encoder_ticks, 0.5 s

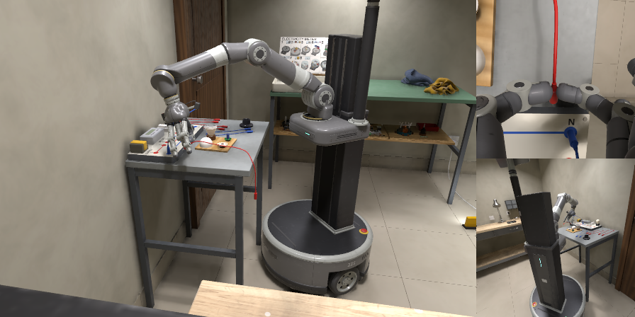R joints 2 51 -2 56 -19 107 -94, 704 29 866, -24 25 -94, 59 81 6, 3, tips 0 -16 159, 30 95 176, 0 11 161, -30 95 176. Torso joints 607. Base. Camera 1102 1380 1396, -38 -84 -39, -91 42 -1
2073,2628,2027,2689,1828,3265,973,3,0,-16,159,30,95,176,0,11,161,-30,95,176,607,0,0,2048

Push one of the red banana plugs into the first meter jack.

2076,2645,2031,2695,1838,3246,978,0,0,-10,155,30,94,176,0,0,155,-30,94,176,607,0,0,2048
